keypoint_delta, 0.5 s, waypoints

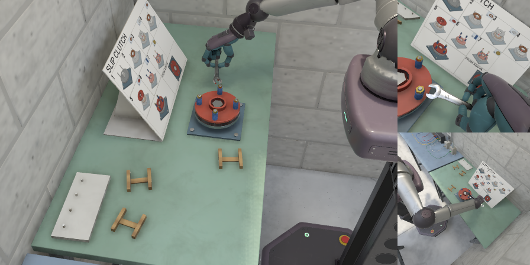R 56 919 1163, -5 99 -14, -100 -5 4, 1, tips 18 34 107, 19 57 107, 6 45 63, -10 43 56, -22 42 52. Base. Camera 1875, 0 73 69, 100 0 0

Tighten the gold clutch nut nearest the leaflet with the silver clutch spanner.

R501527532496502513505502512t500506497i501495498m500500500r500500500l501500499
